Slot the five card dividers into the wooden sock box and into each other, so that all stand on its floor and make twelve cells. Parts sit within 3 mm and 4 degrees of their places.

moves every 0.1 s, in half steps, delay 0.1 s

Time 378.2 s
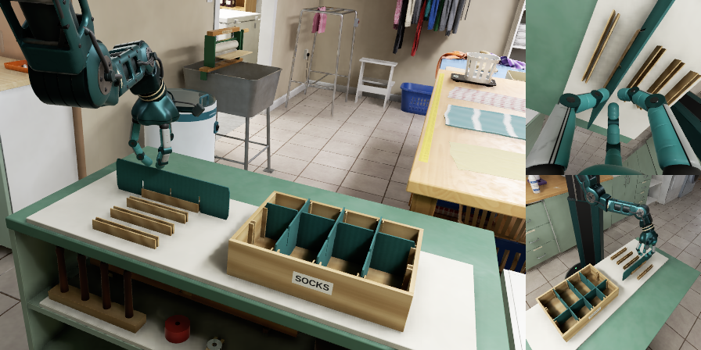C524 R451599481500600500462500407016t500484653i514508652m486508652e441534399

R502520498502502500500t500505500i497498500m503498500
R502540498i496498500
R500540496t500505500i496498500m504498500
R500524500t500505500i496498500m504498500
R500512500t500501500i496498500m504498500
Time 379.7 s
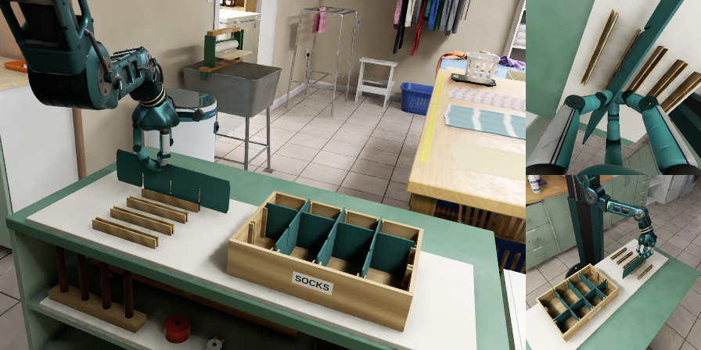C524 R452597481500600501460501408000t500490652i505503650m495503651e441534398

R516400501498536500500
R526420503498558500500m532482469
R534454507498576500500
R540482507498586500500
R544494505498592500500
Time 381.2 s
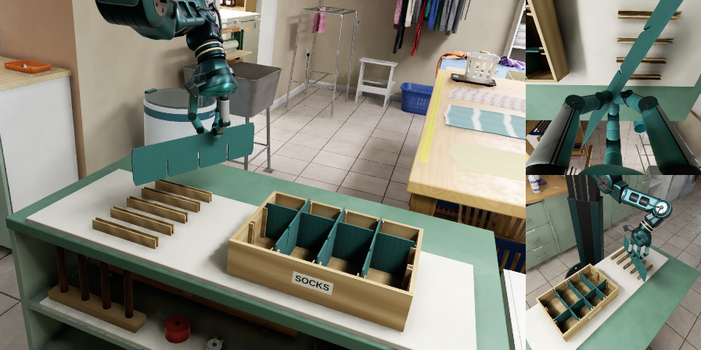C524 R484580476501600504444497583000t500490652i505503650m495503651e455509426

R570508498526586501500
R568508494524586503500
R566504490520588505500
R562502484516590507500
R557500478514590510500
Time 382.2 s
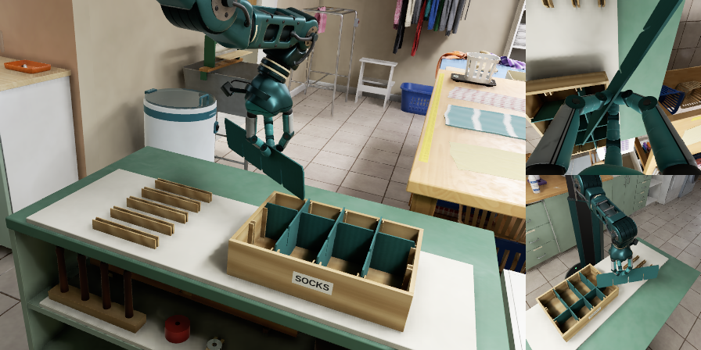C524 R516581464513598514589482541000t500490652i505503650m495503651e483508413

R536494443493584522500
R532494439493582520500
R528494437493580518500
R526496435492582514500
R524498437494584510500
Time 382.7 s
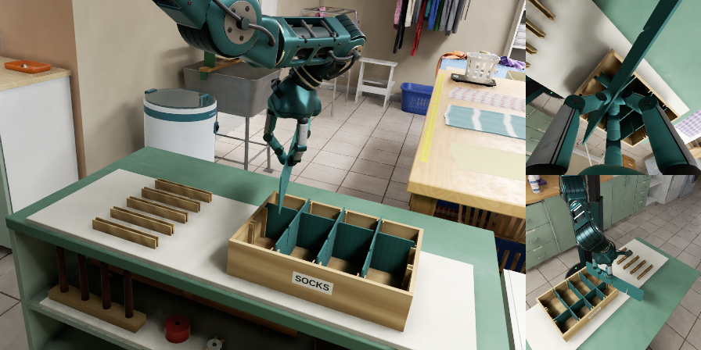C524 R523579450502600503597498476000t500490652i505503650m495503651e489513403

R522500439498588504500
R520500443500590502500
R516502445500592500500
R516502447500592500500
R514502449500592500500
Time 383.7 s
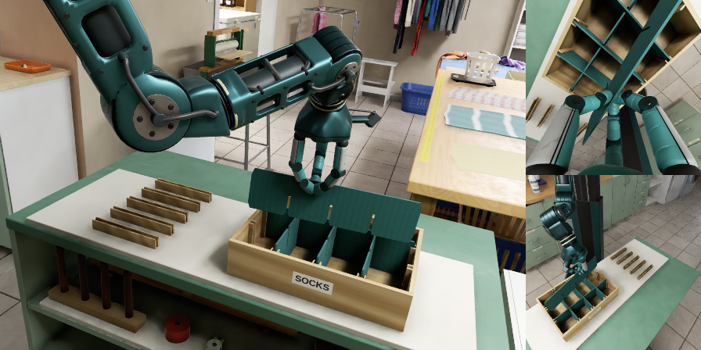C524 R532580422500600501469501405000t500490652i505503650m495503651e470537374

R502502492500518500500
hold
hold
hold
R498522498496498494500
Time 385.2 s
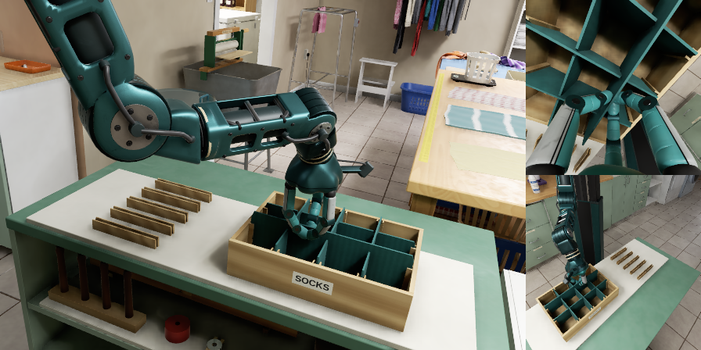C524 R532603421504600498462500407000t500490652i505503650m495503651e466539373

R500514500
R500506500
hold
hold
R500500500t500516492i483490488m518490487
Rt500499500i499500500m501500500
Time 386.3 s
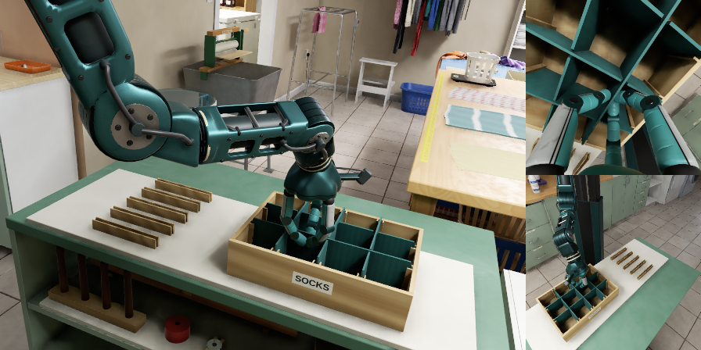C524 R532605421504600498462500407005t500486652i508505650m492505652e466539373

R500496500t500496500i505503502m494503501
R500478500t500498500i505503502m495503501
R500454498t500498500i505503501m495503501
R500424500t500494500i508505500m493504500
R500404500t500498500i504502500m497502500
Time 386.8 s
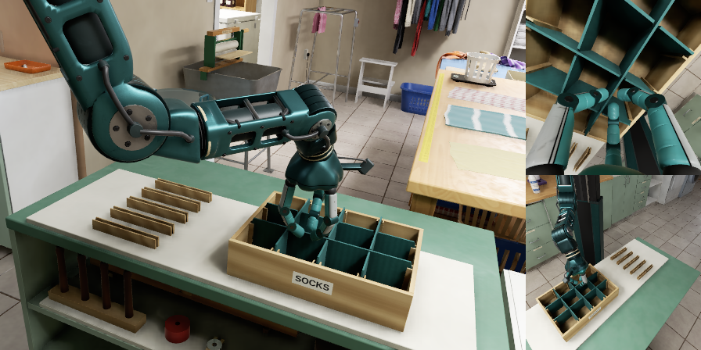C524 R532596420504600498462500407020t500480652i516509652m484509652e465539373

R500396500t500494501i507504501m494504501
R500404500t500490501i509505501m491505501
R502426500m491505500
R502452500
R500478500
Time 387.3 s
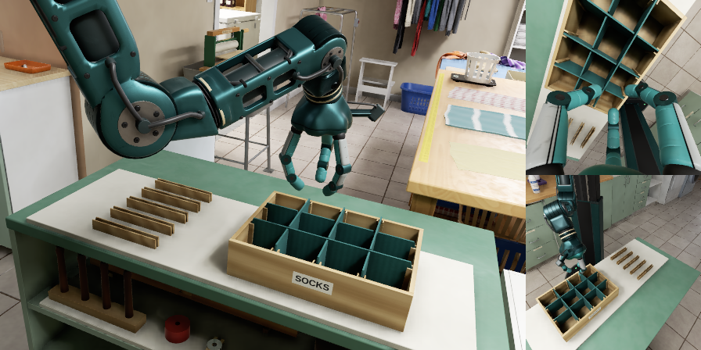C524 R532575420504600498462500407044t500469653i526515653m474515652e468538374

hold
hold
hold
hold
hold
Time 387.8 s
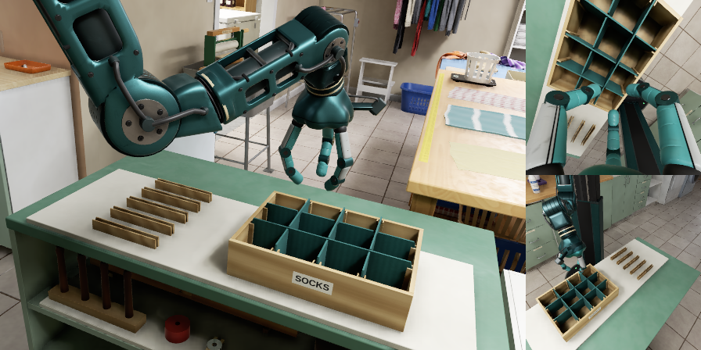C524 R532574420504600498462500407045t500469653i527515653m473516652e468537375

hold
hold
hold
hold
hold
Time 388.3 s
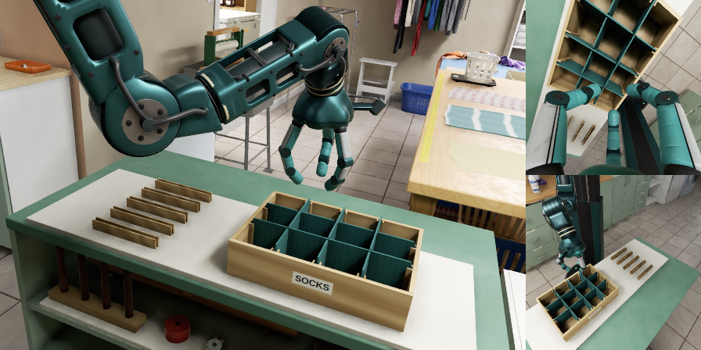C524 R532574420504600498462500407045t500469653i527515653m473516652e468537375

done
